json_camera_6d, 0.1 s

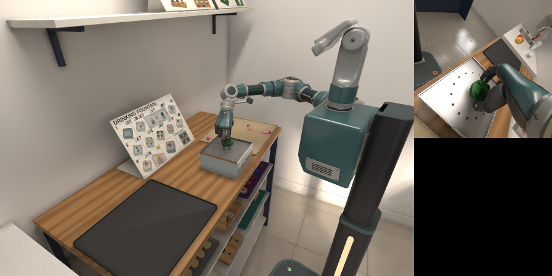R 96 10 1118, 3 88 48, -26 47 -84, 59, tips 15 9 124, 24 83 125, 6 83 126, -10 40 66, -21 40 59. Base. Camera 1565, -3 -88 -48
{"arm": {"position": [0.096, 0.010, 1.118], "rotation": [0.966, 0.099, -0.240, -0.258, 0.473, -0.843], "gripper": 0.059, "thumb": [0.015, 0.009, 0.124], "index": [0.024, 0.083, 0.125], "middle": [0.006, 0.083, 0.126], "ring": [-0.010, 0.040, 0.066], "little": [-0.021, 0.040, 0.059]}, "base": [0.000, 0.000, 0.000]}

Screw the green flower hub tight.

{"arm": {"position": [0.095, 0.010, 1.119], "rotation": [0.999, -0.019, -0.029, -0.016, 0.481, -0.877], "gripper": 0.051, "thumb": [0.015, 0.014, 0.124], "index": [0.024, 0.078, 0.125], "middle": [0.006, 0.078, 0.126], "ring": [-0.010, 0.040, 0.065], "little": [-0.021, 0.040, 0.059]}, "base": [0.000, 0.000, 0.000]}
